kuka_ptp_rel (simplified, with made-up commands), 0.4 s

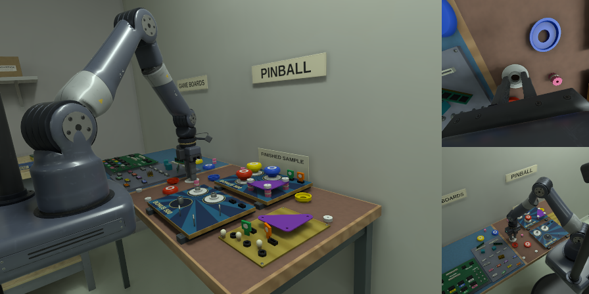R joints -27 53 89 0 39 27, 470 205 2, 0 0 -100, -1 -100 0, 26. Torso joints 495. Base. Camera 8 -665 312, 56 80 -21, 80 -59 -9

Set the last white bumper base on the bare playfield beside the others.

PTP_REL {A1 0.70, A2 -5.76, A3 2.69, A4 0.01, A5 3.06, A6 -0.71}
GRIP(0.0)
